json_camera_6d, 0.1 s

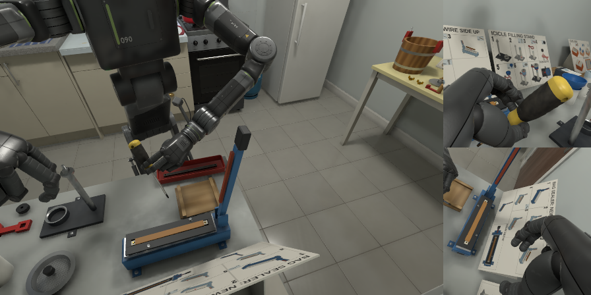R -293 62 322, -16 74 66, 98 4 20, 52, tips 15 13 124, 24 80 125, 6 81 125, -10 40 66, -22 39 60. L -215 52 652, -79 56 23, 1 -37 93, 18, tips 14 -30 124, 24 -62 125, 6 -64 125, -10 -43 56, -22 -42 51. Base. Camera 659, -1 -74 -68
{"right": {"position": [-0.293, 0.062, 0.322], "rotation": [-0.120, -0.673, 0.730, 0.980, 0.038, 0.196], "gripper": 0.052, "thumb": [0.015, 0.013, 0.124], "index": [0.024, 0.080, 0.125], "middle": [0.006, 0.081, 0.125], "ring": [-0.010, 0.040, 0.066], "little": [-0.022, 0.039, 0.060]}, "left": {"position": [-0.215, 0.052, 0.652], "rotation": [-0.610, -0.739, -0.286, 0.009, -0.368, 0.930], "gripper": 0.018, "thumb": [0.014, -0.030, 0.124], "index": [0.024, -0.062, 0.125], "middle": [0.006, -0.064, 0.125], "ring": [-0.010, -0.043, 0.056], "little": [-0.022, -0.042, 0.051]}, "base": [0.000, 0.000, 0.000]}

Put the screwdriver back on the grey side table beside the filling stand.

{"right": {"position": [-0.294, 0.062, 0.322], "rotation": [-0.118, -0.673, 0.730, 0.980, 0.041, 0.195], "gripper": 0.052, "thumb": [0.015, 0.014, 0.124], "index": [0.024, 0.080, 0.125], "middle": [0.006, 0.082, 0.125], "ring": [-0.010, 0.040, 0.066], "little": [-0.021, 0.039, 0.059]}, "left": {"position": [-0.247, 0.066, 0.673], "rotation": [-0.681, -0.704, -0.201, 0.209, -0.449, 0.869], "gripper": 0.003, "thumb": [0.015, -0.047, 0.118], "index": [0.022, -0.056, 0.123], "middle": [0.006, -0.055, 0.122], "ring": [-0.010, -0.043, 0.056], "little": [-0.021, -0.041, 0.052]}, "base": [0.000, 0.000, 0.000]}
